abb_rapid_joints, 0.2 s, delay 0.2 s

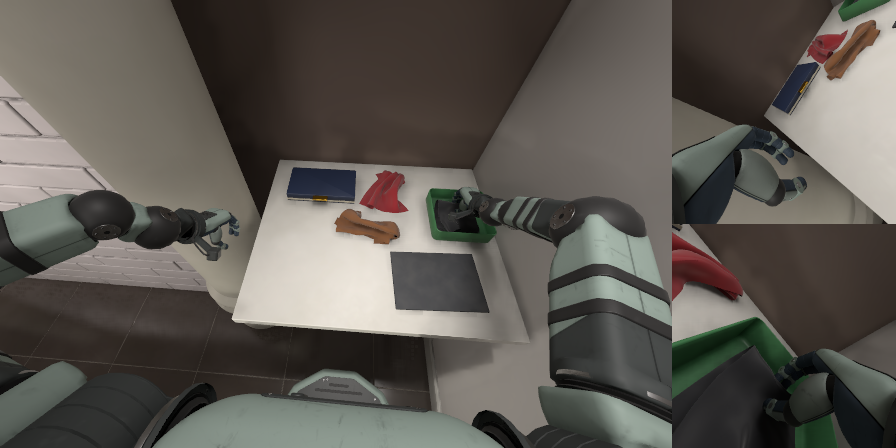R joints 97 23 6 60 -11 11 -22, 688 -344 25, 26 0 -97, 97 -1 26, 20, tips 13 23 104, 20 55 106, 5 56 105, -8 34 55. L joints 134 76 43 132 52 19 -53, 432 287 152, 0 0 -100, -98 19 0, 26, tips 13 -20 104, 20 -58 105, 5 -59 105, -8 -33 56. Torso joints 787. Base. Head 5 54. Camera 127 6 670, 58 5 -81, 8 -100 0
T_ROB_R: MoveAbsJ [97.2,22.9,6.0,59.8,-11.4,11.4,-22.3], vmax, fine, tool0;
T_ROB_R: g_MoveTo 20.2;
T_ROB_R: Set_thumb [12.8,22.8,104.4];
T_ROB_R: Set_index [20.1,55.5,105.7];
T_ROB_R: Set_middle [5.3,55.8,105.3];
T_ROB_R: Set_ring [-8.4,33.6,55.3];
T_ROB_L: MoveAbsJ [134.2,75.6,42.5,131.7,51.6,19.4,-52.5], vmax, fine, tool0;
T_ROB_L: g_MoveTo 26.4;
T_ROB_L: Set_thumb [12.8,-19.6,104.1];
T_ROB_L: Set_index [20.0,-58.3,104.9];
T_ROB_L: Set_middle [5.5,-59.1,105.1];
T_ROB_L: Set_ring [-8.5,-33.5,55.5];
Set_torso [786.6];
Set_base [0.0,0.0,0.0];
Set_head [4.6,54.4];

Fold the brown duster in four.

T_ROB_R: MoveAbsJ [95.9,22.3,6.5,56.3,-10.9,9.2,-21.5], vmax, fine, tool0;
T_ROB_R: g_MoveTo 20.3;
T_ROB_R: Set_thumb [12.7,23.0,104.4];
T_ROB_R: Set_index [20.1,55.4,105.7];
T_ROB_R: Set_middle [5.2,56.5,104.9];
T_ROB_R: Set_ring [-8.4,33.6,55.4];
T_ROB_L: g_MoveTo 26.8;
T_ROB_L: Set_thumb [12.7,-18.6,104.3];
T_ROB_L: Set_middle [5.5,-59.5,105.1];
T_ROB_L: Set_ring [-8.4,-33.7,55.2];
Set_base [0.0,0.2,0.0];
